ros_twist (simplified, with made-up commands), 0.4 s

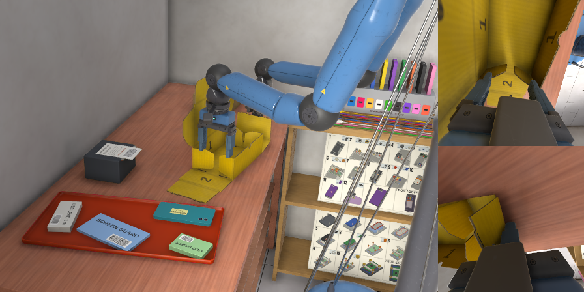R 506 -176 26, 0 22 -98, -1 -98 -22, 0. L 505 123 83, 0 0 -100, -100 1 0, 80. Base. Camera -100 1321 725, 40 -81 -43, -89 -46 4

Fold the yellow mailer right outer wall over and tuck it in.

right_twist: {linear: {x: 0.000, y: 0.024, z: 0.059}, angular: {x: 0.74, y: -0.06, z: -0.02}}
right_gripper: {position: 0.040}
left_twist: {linear: {x: 0.000, y: 0.000, z: 0.000}, angular: {x: 0.00, y: 0.00, z: 0.00}}
left_gripper: {position: 0.081}
cmd_vel: {linear: {x: 0.000, y: 0.000}, angular: {z: 0.000}}
